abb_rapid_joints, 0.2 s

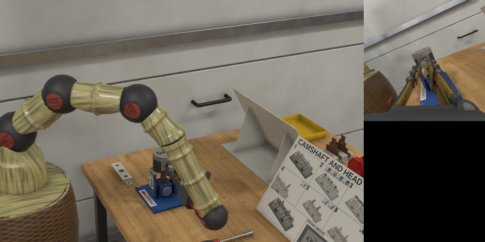R joints 40 49 31 72 53 109 42, 514 -135 149, -1 100 1, 94 1 -34, 22. Torso joints 263. Base. Camera -174 -1505 1092, 42 80 -44, 89 -45 2
MoveAbsJ [40.4,48.6,30.7,71.8,53.1,108.6,42.2], vmax, fine, tool0;
g_MoveTo 21.9;
Set_torso [262.6];
Set_base [0.0,0.0,0.0];

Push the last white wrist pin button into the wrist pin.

MoveAbsJ [40.2,47.9,31.0,72.4,53.0,107.8,42.0], vmax, fine, tool0;
g_MoveTo 12.3;
Set_base [0.0,-0.1,0.0];
